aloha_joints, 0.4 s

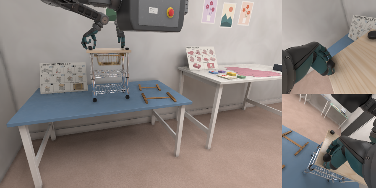R joints 86 9 -97 31 122 -109 -133, 595 -137 443, -1 2 -100, -93 37 2, 37, tips 15 21 124, 24 73 125, 7 73 125, -10 40 66. L joints 97 35 -107 110 70 -105 145, 496 180 445, 0 -3 -100, -33 -94 2, 38, tips 15 -20 124, 24 -73 126, 7 -73 125, -10 -41 66. Torso joints 452. Base. Camera -744 534 529, 78 -52 -34, -54 -84 2
[1.686, 0.609, -1.870, 1.914, 1.219, -1.827, 2.531, 0.39, 0.015, -0.020, 0.124, 0.024, -0.073, 0.126, 0.007, -0.073, 0.125, -0.010, -0.041, 0.066, 1.499, 0.154, -1.688, 0.537, 2.122, -1.909, -2.327, 0.39, 0.015, 0.021, 0.124, 0.024, 0.073, 0.125, 0.007, 0.073, 0.125, -0.010, 0.040, 0.066, 0.452, 0.000, 0.000, 0.000]

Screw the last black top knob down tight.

[1.797, 0.474, -2.001, 1.731, 1.553, -1.834, 2.863, 0.39, 0.015, -0.021, 0.124, 0.024, -0.073, 0.126, 0.007, -0.073, 0.125, -0.010, -0.041, 0.066, 1.512, 0.108, -1.716, 0.491, 2.083, -1.959, -2.434, 0.39, 0.015, 0.020, 0.124, 0.024, 0.073, 0.125, 0.007, 0.073, 0.125, -0.010, 0.040, 0.065, 0.448, 0.000, 0.000, 0.000]
